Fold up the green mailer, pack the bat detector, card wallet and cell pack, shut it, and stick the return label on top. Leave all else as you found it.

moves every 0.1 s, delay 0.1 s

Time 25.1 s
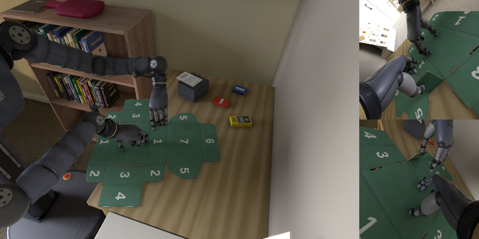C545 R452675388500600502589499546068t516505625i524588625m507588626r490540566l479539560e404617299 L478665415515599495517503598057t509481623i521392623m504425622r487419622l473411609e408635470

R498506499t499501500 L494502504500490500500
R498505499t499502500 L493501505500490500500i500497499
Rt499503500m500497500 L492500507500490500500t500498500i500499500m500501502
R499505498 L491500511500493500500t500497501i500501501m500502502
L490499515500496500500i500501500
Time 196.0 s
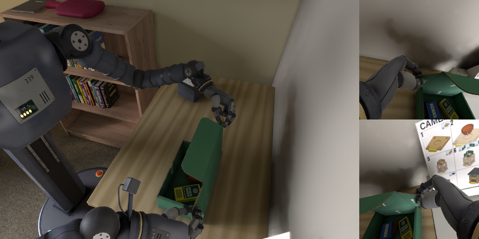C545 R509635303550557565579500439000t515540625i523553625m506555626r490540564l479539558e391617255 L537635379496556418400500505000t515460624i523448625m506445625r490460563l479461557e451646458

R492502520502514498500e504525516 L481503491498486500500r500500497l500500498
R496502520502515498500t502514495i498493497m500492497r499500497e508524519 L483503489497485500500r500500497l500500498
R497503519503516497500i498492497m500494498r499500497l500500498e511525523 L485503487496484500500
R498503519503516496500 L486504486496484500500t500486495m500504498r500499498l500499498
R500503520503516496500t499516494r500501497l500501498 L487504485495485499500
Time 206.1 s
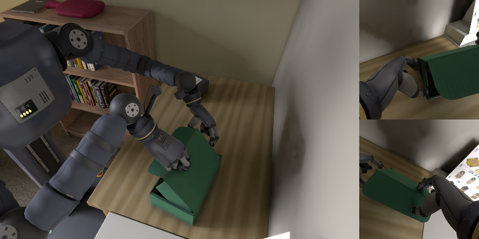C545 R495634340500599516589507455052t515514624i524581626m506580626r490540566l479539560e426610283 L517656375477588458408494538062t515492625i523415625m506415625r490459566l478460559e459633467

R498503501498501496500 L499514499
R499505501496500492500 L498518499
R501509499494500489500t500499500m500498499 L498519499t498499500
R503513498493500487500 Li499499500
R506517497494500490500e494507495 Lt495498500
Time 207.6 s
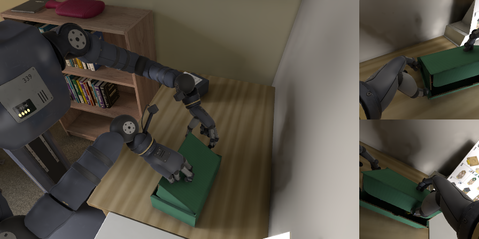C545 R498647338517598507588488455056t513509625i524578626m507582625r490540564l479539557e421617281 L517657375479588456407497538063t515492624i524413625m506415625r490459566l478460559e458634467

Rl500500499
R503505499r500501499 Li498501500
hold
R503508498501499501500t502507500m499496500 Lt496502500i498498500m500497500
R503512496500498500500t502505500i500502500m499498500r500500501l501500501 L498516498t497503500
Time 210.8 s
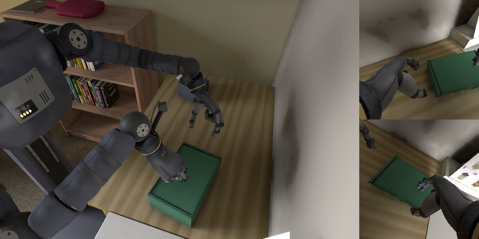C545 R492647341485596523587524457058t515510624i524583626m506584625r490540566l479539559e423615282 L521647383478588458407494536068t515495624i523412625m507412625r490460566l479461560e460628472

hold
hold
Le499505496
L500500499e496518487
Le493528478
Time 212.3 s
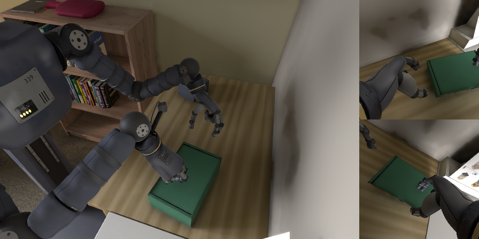C545 R491647340485596523587524457058t515510624i524583626m506584625r490540566l479539559e423615282 L521647383478588458407494536068t515495624i523412625m506412625r490460566l479461560e453651443

R499499494499493499500t500503500m500499500 L495498521502497496500t500491500i500509500m500509500
R498498489498486497500t500509500i500496500m500496500r500501499l500500499 L490496540504493491500t500488500i500512500m500512500
R497497487497483497500t500503500i500499500m500499500r500500501l501500500 L487494549505491489500t500489500i500512500m500512500
R497497486498483497500t500509500i500495500m500496500r500500499l500500499 L486494550505491488500t500490500i500512500m500512500
R498497485498483497500t500498500i500499500m500499500r500500501l500500501 L487495550505492489500t500490500i500505500m500505500e464505526
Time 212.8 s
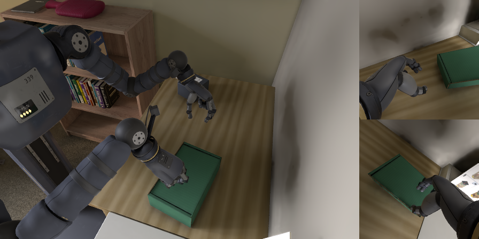C545 R491646336484597517595520475050t515516624i524581626m506582625r490540566l479539559e421614278 L517645400494592462403505526045t515484624i523424626m506424625r490460566l479461560e444653453

R498498485498483497500i500500499 L488496549505492489500i500505500m500505500e463505521
R498498486498483496500i500502500 L488496549505492489500t500497500i500503500m500503500e461504518
R498498486498483496500 L487496549505491489500e460504514
R497497486498483497500t500499500 L486498549505491489500t500494498i500505499m500505499r500500498l500500499e457504509
R497497485498483497500 L485501549505491489500t500499500i501500500m500501500r500501500l500501500e454504504
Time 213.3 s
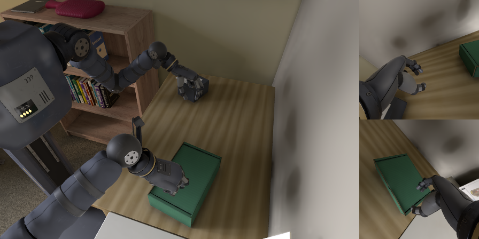C545 R490645327486599508599513506051t515514624i524581625m506580625r490540566l478539560e414613270 L511643428520594472403523511029t515476625i523431626m506431625r490460566l479461560e423655464

R498497485498483497500 L484504548505492489500i500499500r500500501l500501500e450503499
R498498486498483497500 L482507547506492489500r500500501l500500501
R498498486498483496500 L481509546506491489500m500499500
R497498486497483496500 L480511546505491489500
R497498485497483497500 L480511546505491489500e446488496
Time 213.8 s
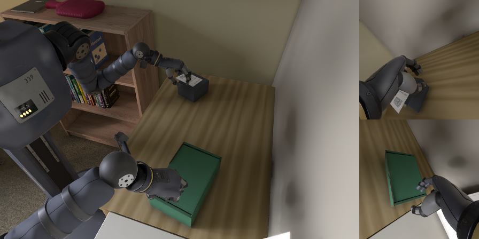C545 R489644320491600501594508534052t515514624i524581626m506580625r490540566l478539560e409611264 L503646451540591485409540501028t515475625i523431625m506432625r490460566l478461560e396657462

R498498485498483497500 L481511547505491489500e450484499
R498498486498483497500 L481511547505491489500
R498498487498485497500 L482511545505491489500
R499498491499491498500 L484512542505492489500
L488514537504493491500
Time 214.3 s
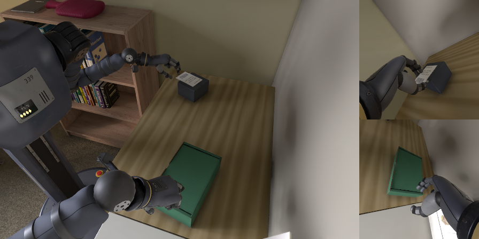C545 R489643312498600495578505562052t515514624i524581626m506580625r490540566l478539560e405610260 L491652479560580503421560491028t515475625i523431625m506432625r490460566l478461560e371650458

L499521525502495494500
L509526511501497497500
L509518502
L504506499
hold
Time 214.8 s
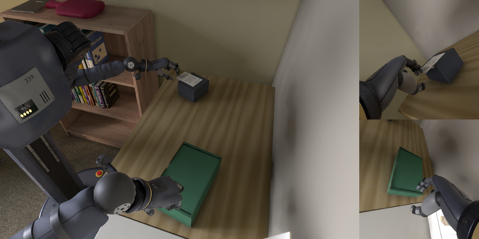C545 R489643312498600495578505563052t515514624i524581626m506580625r490540566l478539560e404610260 L492661488566575510426566488028t515475625i523431625m506432625r490460566l478461560e367648458

hold
hold
hold
R500500500500499500500 L510499499t500494500i500505500m500505500
L519497498
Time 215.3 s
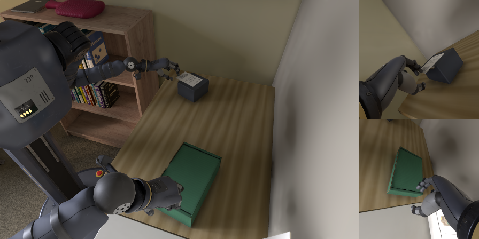C545 R488643312498600495577505563052t515514624i524581626m506580625r490540566l478539560e404610260 L492661488566575510426566488028t515475625i523431625m506432625r490460566l478461560e367648458

L524497498t500494500i500505500m500505500
L522498499t500495500i500505500m500505500
L513498499t500495500i500505500m500505500
L504497499t500495500i500505500m499500500
Lt500500499i500505500m500499500
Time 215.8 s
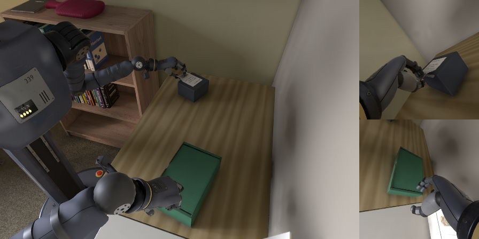C545 R488643312498600495577505564052t515514624i524581626m506580625r490540566l478539560e404610260 L502660488566575510426566488014t515468625i523439626m506439625r490460566l478461560e378654457

L500499500i500505500
L500498500
L500498500t500493499i500502499m500502499r500500499l501500499
Lt501490498i499502498m500503498r500500497l501500497
L500499500t501490498
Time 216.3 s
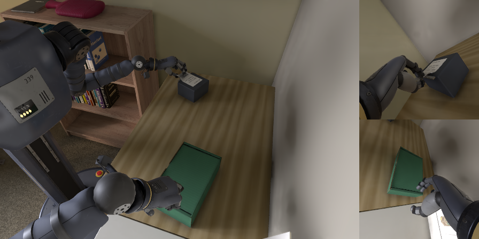C545 R488643312498600495577505564052t515514624i524581626m506580625r490540566l478539560e404610260 L502659488566575510426566488011t515467624i524444626m506438625r490460566l478461560e379654457

L500497500t501494499i499502499m500503499r500500497
L502493500t500494498r500500497l501500497
L505487498t500493498i500502499m499505499
L506483496t500494498i500502499r500500497
L504488496t500501500i501500500m499500500r500500497l500500498e509505496
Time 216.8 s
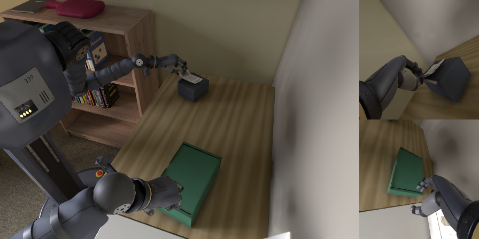C545 R488643312498600495577505564052t515514624i524581626m506580625r490540566l478539560e404610260 L503654487566575510426566488000t516458622i523446624m506442624r490460561l479461555e380655457

Lt500501500i500501500e504503496
Lt500499500i500502500m500501500r500499498l500499498
L500500500t500501500i500499500m501500500
L501498500i500499500l500499499
L503491498t500499500i499500500r499498499l500499500
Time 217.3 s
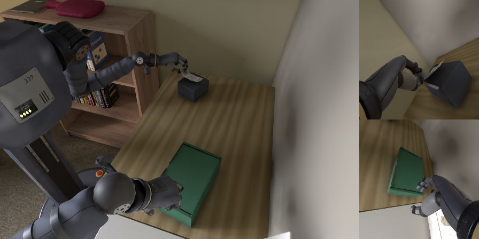C545 R488642312498600495577505564052t515514624i524581626m506580625r490540566l478539560e404610260 L504652486566575510426566488000t516458622i523446624m506442624r490459558l479460553e383656456

L504482496t500499500i500501500
L506473494t500498500m500501500l500499500
L508467493t500499500
L507467494
L505473495
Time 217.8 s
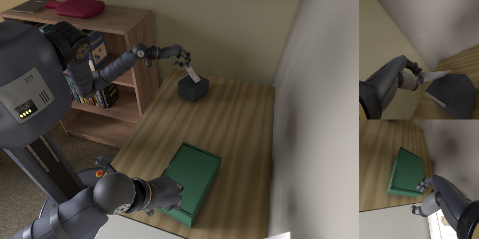C545 R488643312498600495577505564052t515514624i524581626m506580625r490540566l478539560e404610260 L507640484566575510426566488000t516458622i523446624m506442624r490458557l478459552e389658457

L503484497
hold
hold
hold
L503499480501506498500
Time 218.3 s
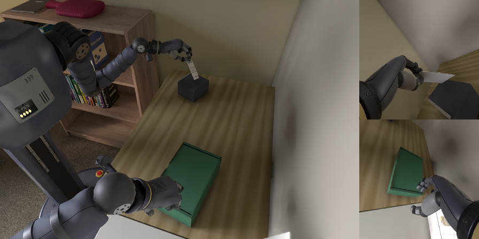C545 R488643312498600495577505564052t515514624i524581626m506580625r490540566l478539560e404610260 L508634483566575510426566488000t516458623i523446624m506442624r490458557l478459552e394658460

L506498461502513496500
L507498453502515496500
L507498453501515496500t500498500i499502500e501500500
L508497453501515495500i500501500e504500501
L508498453501515495500
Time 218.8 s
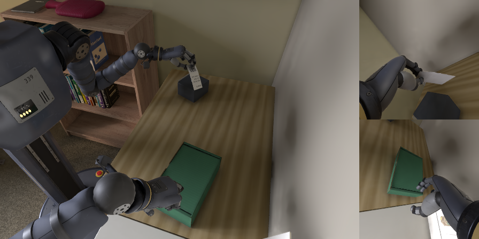C545 R488642312498600495577505564052t515514624i524581626m506580625r490540566l478539560e404610260 L512633461571570496430571507000t516458623i523446625m506442624r490458557l478459552e394657460

L508498453502515496500t501497498i500502499m500501499
L508498453502515496500t501496498i499503499m500502499r500499499l500500499
L508497454501515496500t501495498
L508498454501515496500t501494498i499504499m500503499
L507498453501515496500t501493497i499504498r500500499
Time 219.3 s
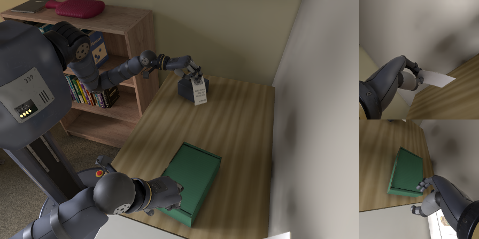C545 R488643312498600495577505564052t515514624i524581626m506580625r490540566l478539560e404610260 L518631435573565479441576527000t516457622i523446625m507443624r490457557l478459552e399656464

L507497453501515496500t501492497i499505498e523498506
L505498453501515496500m499503499e524497506
L503499453502516496500e525494509
L500500453502516495500
L498500454501516495500
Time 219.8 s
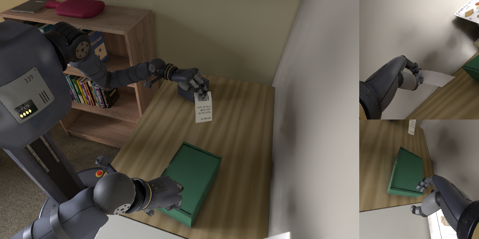C545 R488643312498600495577505564052t515514624i524581626m506580625r490540566l478539560e404610260 L521630409569561460457578545000t516457622i523446624m506443624r490457556l478459551e411654468

L495501454501516496500i499505498
L493501454502516496500
L491501454502516495500e528493500
L490502454501517495500e528496495
L490502453501517496500
